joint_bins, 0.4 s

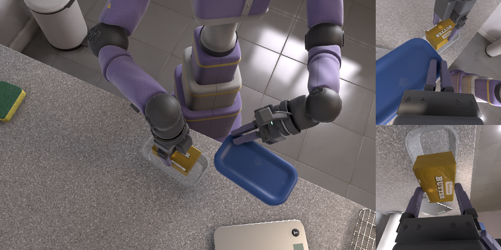R joints 47 41 -37 93 59 -98 -15, 401 -195 116, 12 13 -98, -72 69 0, 60. L joints 47 5 -28 79 69 -85 130, 409 -65 177, 2 -79 -61, -100 -3 0, 7. Torso joints 490. Camera 612 -234 839, -34 9 -93, 16 99 4

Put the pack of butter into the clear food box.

117 125 124 118 120 146 122 222 128 128 128 128 128 128 128 0 128
